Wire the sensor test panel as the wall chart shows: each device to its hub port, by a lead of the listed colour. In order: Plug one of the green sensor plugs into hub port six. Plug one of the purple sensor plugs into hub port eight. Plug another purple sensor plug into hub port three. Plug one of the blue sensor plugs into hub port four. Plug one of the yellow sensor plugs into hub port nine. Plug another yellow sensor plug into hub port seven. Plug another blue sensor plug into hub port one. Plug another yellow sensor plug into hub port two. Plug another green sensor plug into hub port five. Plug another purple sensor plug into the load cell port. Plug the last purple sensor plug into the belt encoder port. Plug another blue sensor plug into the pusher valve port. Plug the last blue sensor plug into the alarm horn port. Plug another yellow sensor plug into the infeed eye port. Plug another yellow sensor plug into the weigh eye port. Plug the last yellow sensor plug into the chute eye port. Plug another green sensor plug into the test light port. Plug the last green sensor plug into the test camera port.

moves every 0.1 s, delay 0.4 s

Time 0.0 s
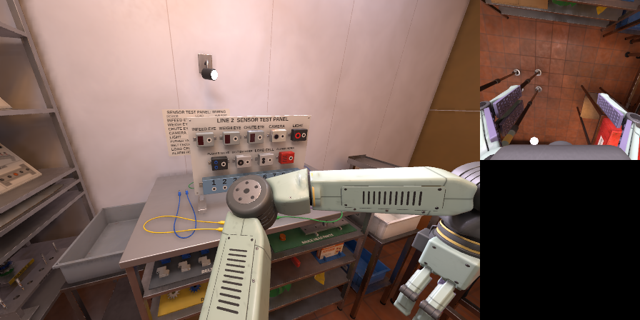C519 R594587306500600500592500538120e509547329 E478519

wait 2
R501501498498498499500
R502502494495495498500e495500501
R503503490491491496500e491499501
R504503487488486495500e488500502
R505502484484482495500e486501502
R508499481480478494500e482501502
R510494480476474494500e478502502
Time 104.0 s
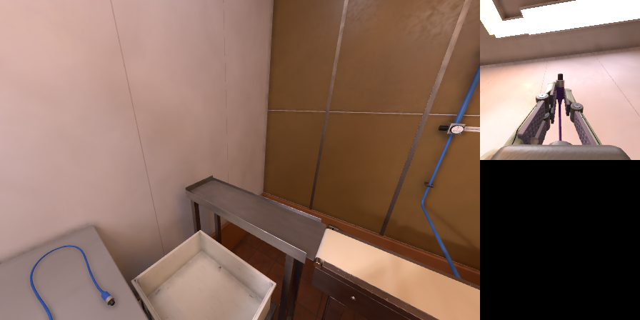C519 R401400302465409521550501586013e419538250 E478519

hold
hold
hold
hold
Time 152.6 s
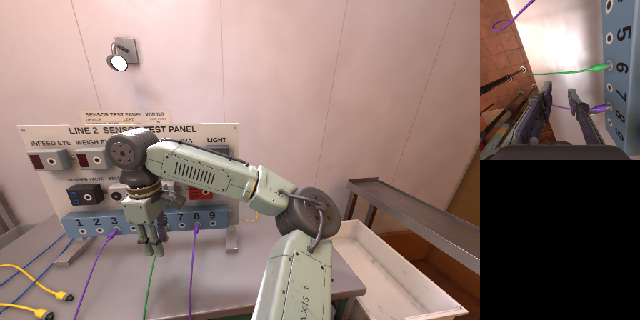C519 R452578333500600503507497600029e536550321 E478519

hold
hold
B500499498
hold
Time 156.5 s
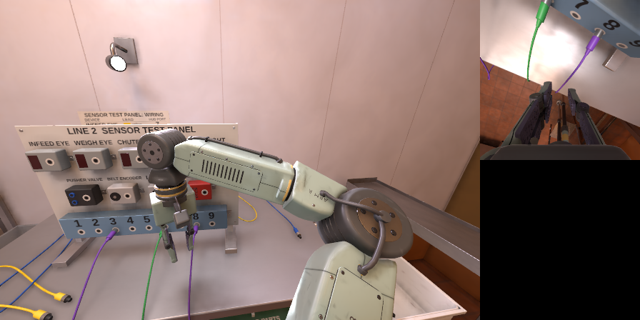C519 R467578329501600498587500549029e550542306 E478519

R517500508500529499500e509502492
R518501509500528499500e510507495
R517501510500526499500e508507496
R515501509500521499500
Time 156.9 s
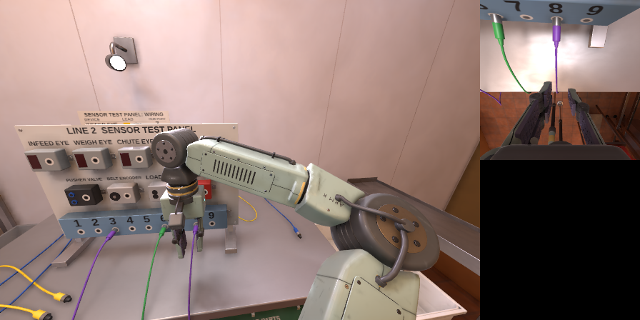C519 R474578331502600498600498502029e554543302 E478519

R511501507500515499500
hold
R502500502
R500500500500500500500
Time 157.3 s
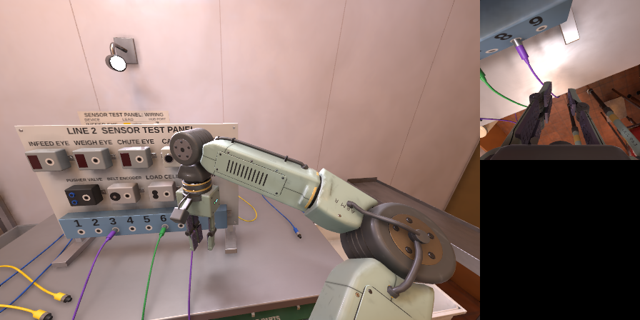C519 R480579335502600497595498468029e557545301 E478519

R500500500
hold
Re500507506
Re500513510
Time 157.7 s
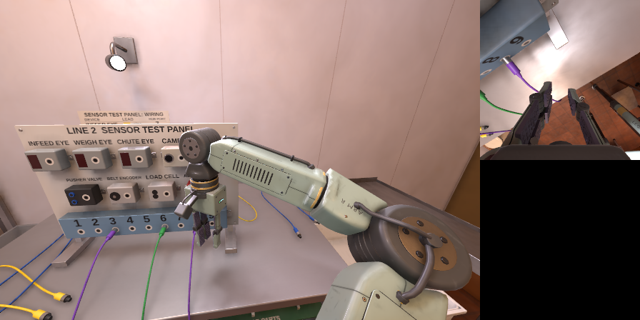C519 R483579336502600497589497455029e558545299 E478519

hold
hold
hold
B500501499
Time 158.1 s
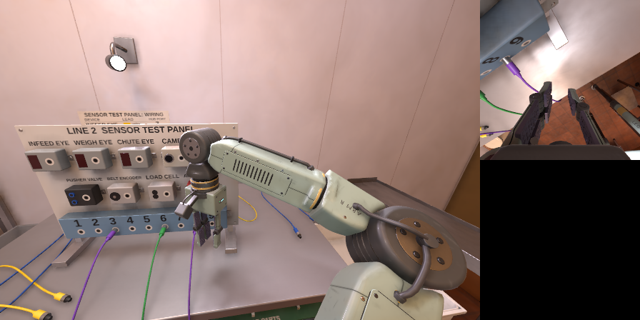C519 R483579336502600497589497455029e558546300 E478519

B501504495
B501509489
B502516481
B503522474
B505527467
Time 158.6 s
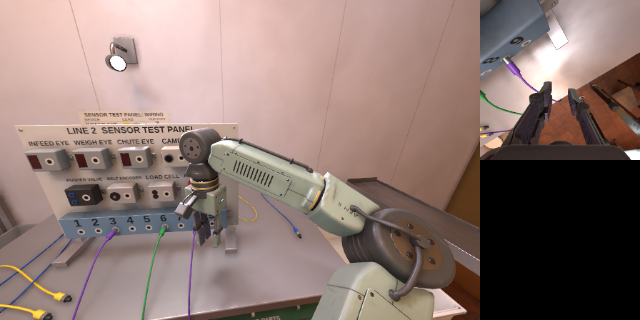C519 R483579336502600497589497455029e558548301 E478519

B506531462
B506536456
B507540452
B507542450
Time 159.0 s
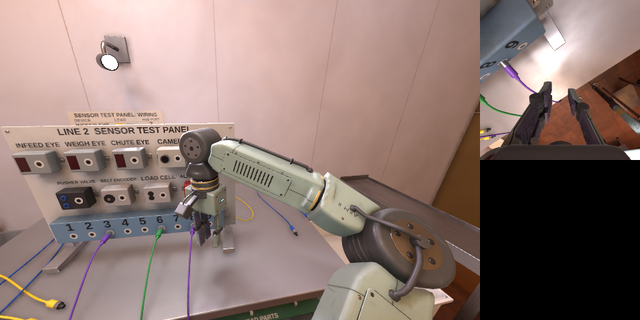C519 R483579336502600497589497455029e558548300 E478519

B508542449
B508543448
B508543447
B508542449
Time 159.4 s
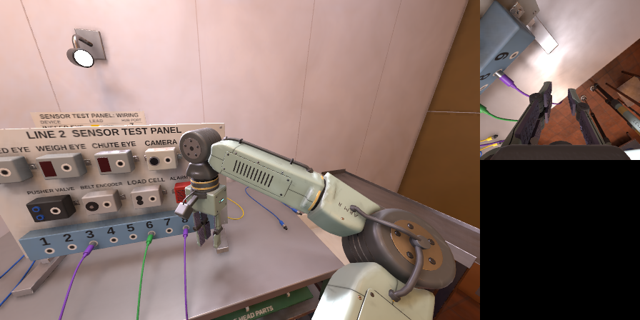C519 R483579336502600497589497455029e558548300 E478519

B507540452
B506537456
B505533460
B505529465
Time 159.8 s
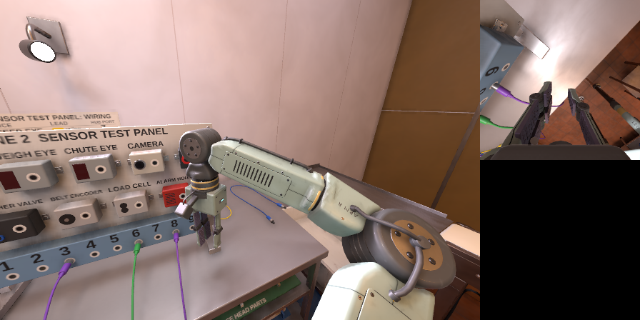C519 R483579336502600497589497455029e558548301 E478519

B504523471
B503518478
B502512485
B501506492
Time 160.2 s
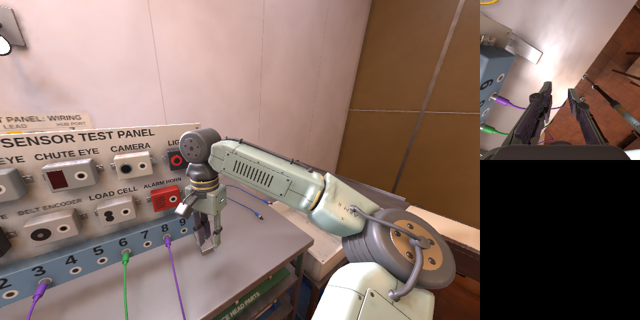C519 R483579336502600497589497455029e558548301 E478519

hold
hold
hold
hold
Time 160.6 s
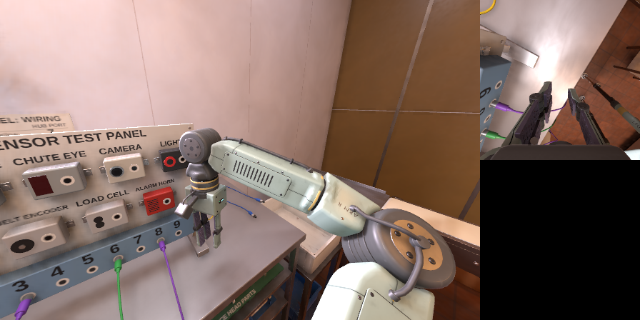C519 R483579336502600497589497455029e558548301 E478519

R505501507500506500500
R510503515500513499500
R516505526499522498500
R520506534499529498500
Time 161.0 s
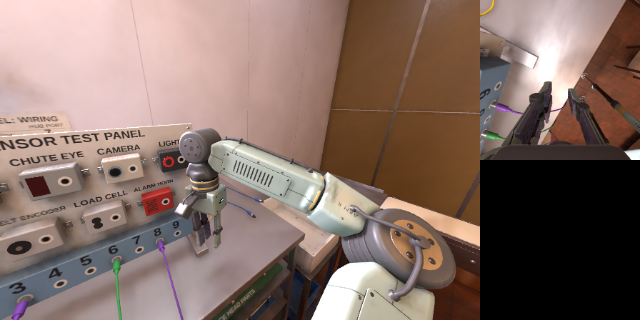C519 R483579336502600497589497455029e558548301 E478519

R522506538500532497500
R523506540500533497500e493491501
R520507541500532497500e490491505
R519507541501532496500
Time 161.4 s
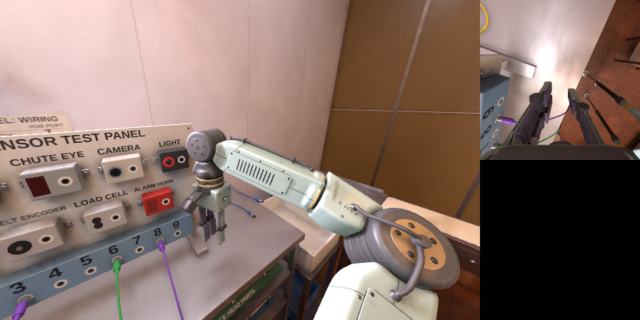C519 R487580344503600495577495437029e558547301 E478519

R518508542501533496500
R516508541501532496500
R515508541501532495500
R515508541501533495500e477499519
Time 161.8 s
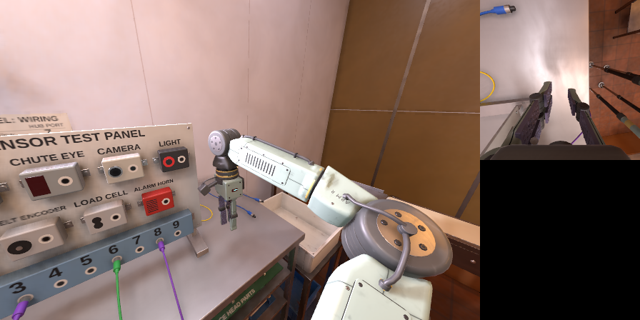C519 R496583361504600492540492409029e554544303 E478519

R513507540501532495500
R513507540502532494500
R512507539502533494500
R511506537502532494500
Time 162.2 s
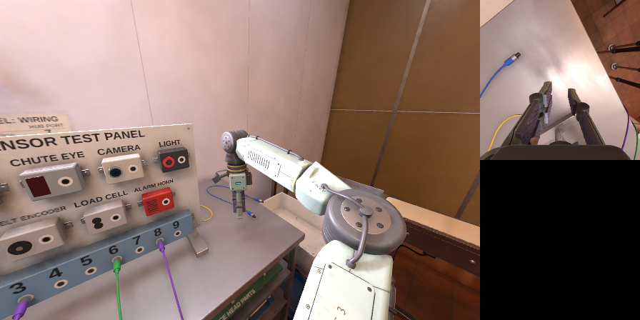C519 R502586376506599490499490400029e548544309 E478519

R511505535502530494500
R509507530502527494500
R506511521502519495500
R503513512502511497500
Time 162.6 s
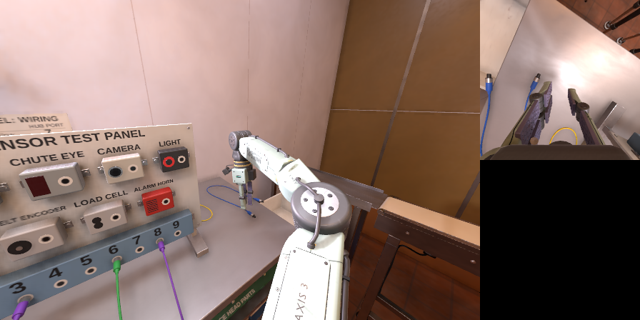C519 R508589392508599488454493411029e537546318 E478519

R501511506501505498500
R501506502501502499500
R500502501
hold
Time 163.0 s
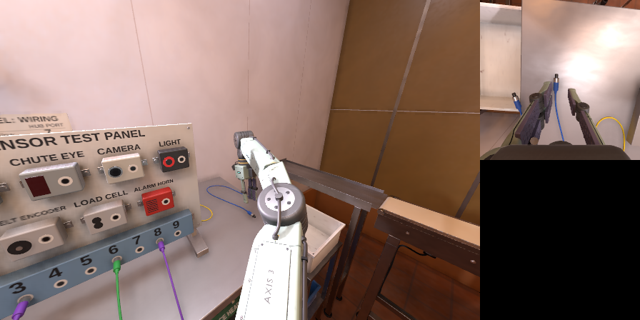C519 R512592404510598486424498435029e524551326 E478519

hold
hold
R500506500e502499499
R500513501e503502500
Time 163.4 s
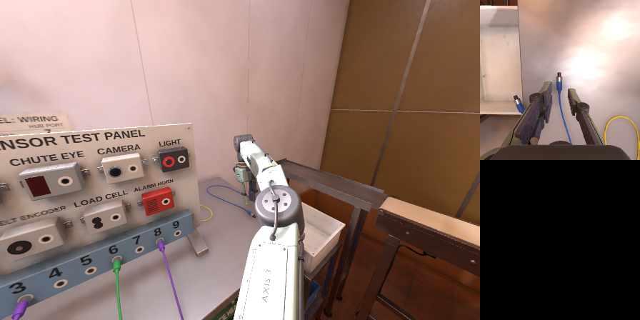C519 R512595405511598486421500438029e524553327 E478519

R500523502e506507501
R500528502e508511501
R500527501e509510501
R500521500e508508500
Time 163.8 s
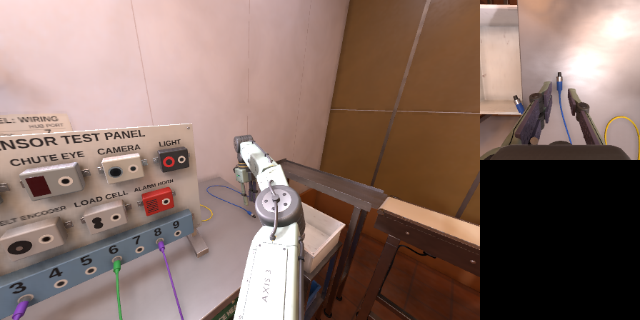C519 R512596406511598486421500438029e524553327 E478519

R500514499500500501500e506505500
R501509499
R500504500
hold
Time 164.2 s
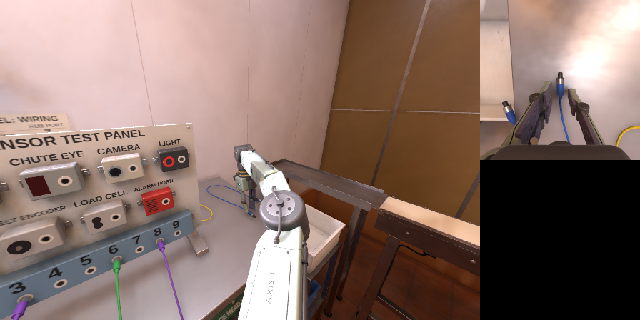C519 R512607406511598486421500438029e527556327 E478519

hold
R500502500500500500472
hold
hold
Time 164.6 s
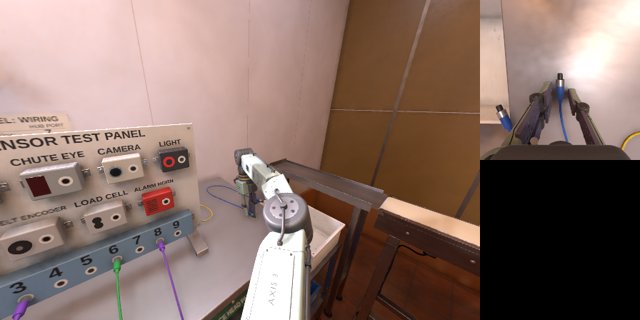C519 R513609406510599487421500438028e529558327 E478519

hold
hold
R499501500
hold
R499501500499499500500
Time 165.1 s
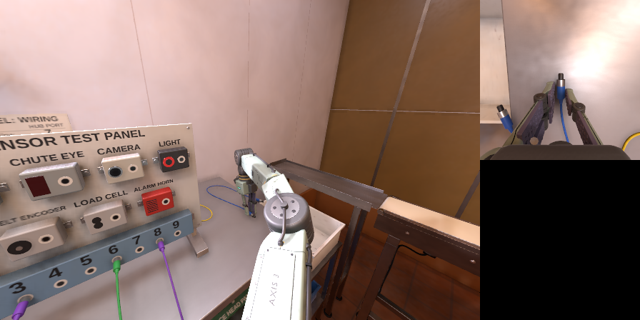C519 R513610406511599487421500438014e529558327 E478519

R499495500
R499483500
R499472501
R499469501
